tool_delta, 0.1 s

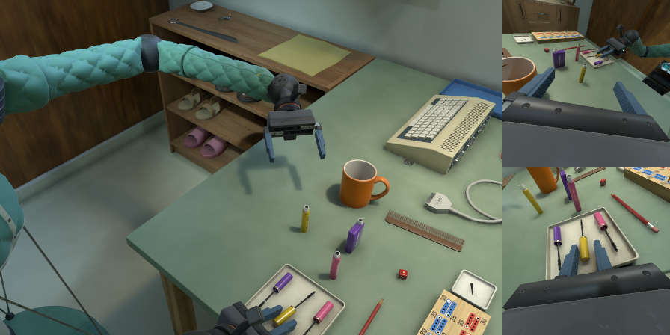R 55 740 423, 70 43 58, 64 0 -77, 29. L 104 629 780, 10 26 -96, -99 -1 -11, 110. Camera 759, 0 65 76, 100 1 0

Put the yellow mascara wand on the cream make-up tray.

R504500496 L500500500
